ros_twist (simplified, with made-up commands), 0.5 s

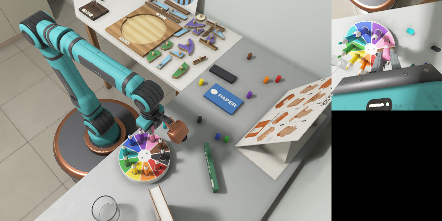R 457 -95 147, 0 0 -100, 26 97 0, 20. Base. Camera 704 -513 1027, -22 50 -84, 92 39 -1

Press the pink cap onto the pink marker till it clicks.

twist: {linear: {x: 0.000, y: 0.000, z: -0.047}, angular: {x: 0.00, y: 0.00, z: 0.00}}
gripper: {position: 0.000}
cmd_vel: {linear: {x: 0.000, y: 0.000}, angular: {z: 0.000}}
